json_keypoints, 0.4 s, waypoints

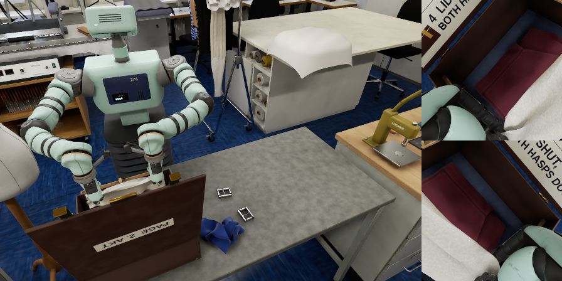R 544 -144 236, -57 -8 -82, 81 11 -58, 0, tips 13 29 105, 18 41 105, 4 40 106. L 520 45 238, -57 -7 -82, -81 -11 57, 0, tips 13 -30 104, 18 -41 105, 3 -41 106. Base. Camera 1244 63 935, -77 21 -61, 27 96 -2
{"right": {"points": [612.6, -134.9, 334.5, 535.9, -145.2, 242.2, 552.1, -143.0, 230.7], "thumb": [12.8, 28.9, 104.9], "index": [18.0, 40.6, 105.0], "middle": [3.7, 39.6, 106.0]}, "left": {"points": [587.9, 54.3, 336.5, 512.0, 44.3, 243.6, 528.3, 46.5, 232.2], "thumb": [12.8, -29.6, 104.4], "index": [17.7, -40.6, 105.0], "middle": [3.1, -40.6, 105.6]}, "base": [0.0, 0.0, 0.000]}

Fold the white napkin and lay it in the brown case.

{"right": {"points": [613.8, -133.5, 329.6, 537.0, -143.8, 237.4, 553.6, -141.6, 225.6], "thumb": [18.7, 68.6, 81.8], "index": [14.0, 15.5, 89.0], "middle": [4.7, 25.1, 96.7]}, "left": {"points": [589.2, 55.4, 330.5, 513.1, 45.3, 237.6, 529.4, 47.5, 226.2], "thumb": [18.4, -66.9, 83.2], "index": [14.3, -16.7, 89.7], "middle": [4.9, -26.8, 97.2]}, "base": [0.1, -0.2, 0.000]}
